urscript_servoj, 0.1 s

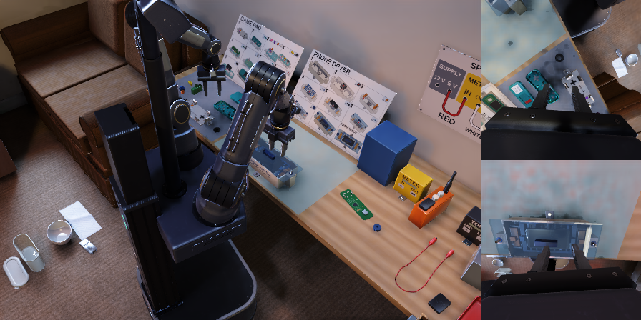R joints -41 38 -12 109 -13 44 22, 381 -18 898, -1 0 -100, 33 -95 0, 43. L joints 22 -1 -1 124 -23 52 -125, 297 354 952, 0 0 -100, -90 43 0, 43. Torso joints 499. Base. Camera -296 -962 2010, 34 62 -71, 88 -48 0
servoj([-0.7143, 0.6699, -0.2156, 1.9099, -0.2319, 0.7704, 0.3832]) # right
rq_move(154) # right
servoj([0.3909, -0.0212, -0.0099, 2.1596, -0.4094, 0.9039, -2.1814]) # left
rq_move(155) # left
set_torso([0.499])
set_base([0.000, 0.000, 0.0000])

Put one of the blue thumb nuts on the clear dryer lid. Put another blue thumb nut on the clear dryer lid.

servoj([-0.5615, 0.6081, -0.1917, 1.9179, -0.2959, 0.7902, 0.1164]) # right
servoj([0.4860, 0.0264, -0.1106, 2.0744, -0.3700, 0.8750, -2.2788]) # left
set_base([0.000, 0.000, 0.0001])
